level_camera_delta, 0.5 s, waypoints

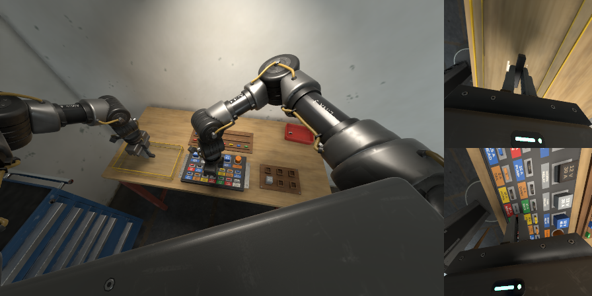R -38 605 282, 0 100 0, 16 0 99, 4. L -371 625 386, 0 100 0, 16 0 99, 13. Base. Head -14 56. Camera 661, 0 83 56, 100 0 0

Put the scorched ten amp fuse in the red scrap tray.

R669493603504500498496 L500500501500500500487 B500500500
